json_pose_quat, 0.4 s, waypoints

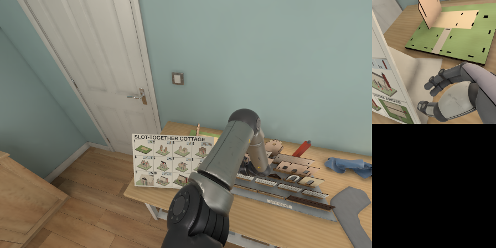R -4 -462 102, 79 44 -43, 21 -85 -48, 18, tips 13 24 105, 20 55 106, 5 54 105, -9 34 55. Base. Head -75 40. Camera 71 -85 713, 21 -74 -64, -96 -27 0
{"arm": {"position": [-0.004, -0.462, 0.102], "rotation": [0.273, -0.845, 0.025, -0.460], "gripper": 0.018, "thumb": [0.013, 0.024, 0.105], "index": [0.020, 0.055, 0.106], "middle": [0.005, 0.054, 0.105], "ring": [-0.009, 0.034, 0.055]}, "base": [0.000, 0.000, 0.000], "head": [-1.301, 0.698]}

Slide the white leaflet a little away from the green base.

{"arm": {"position": [0.005, -0.453, 0.095], "rotation": [0.269, -0.833, 0.047, -0.480], "gripper": 0.019, "thumb": [0.013, 0.024, 0.104], "index": [0.020, 0.056, 0.106], "middle": [0.005, 0.056, 0.105]}, "head": [-1.299, 0.699]}
